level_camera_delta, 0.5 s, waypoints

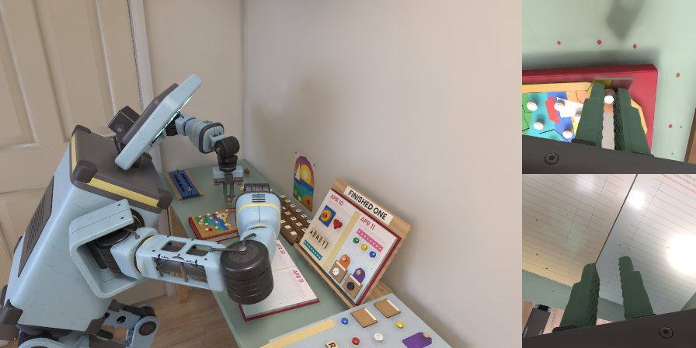R -6 687 885, 0 100 0, 83 0 -55, 21. L -120 690 1261, 0 100 0, 99 0 16, 11. Base. Camera 769, 0 42 91, 100 -1 0

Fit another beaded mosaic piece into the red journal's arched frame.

R500500500500498500500 L530500395500581500497 B499500500
